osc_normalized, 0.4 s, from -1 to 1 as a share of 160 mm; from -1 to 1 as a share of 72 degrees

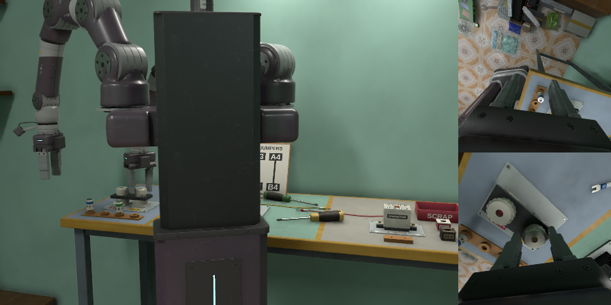R 412 166 62, 1 1 -100, 43 -91 -1, 50. L 340 432 138, 0 0 -100, 95 -32 0, 55. Base. Camera -1146 122 416, 98 -16 -15, -16 -99 -1

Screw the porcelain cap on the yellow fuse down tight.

[-0.001, -0.001, 0.000, -0.003, 0.008, -0.155, 0.30, 0.000, 0.000, 0.000, 0.000, 0.000, 0.000, -0.17, 0.000, 0.000, 0.000]
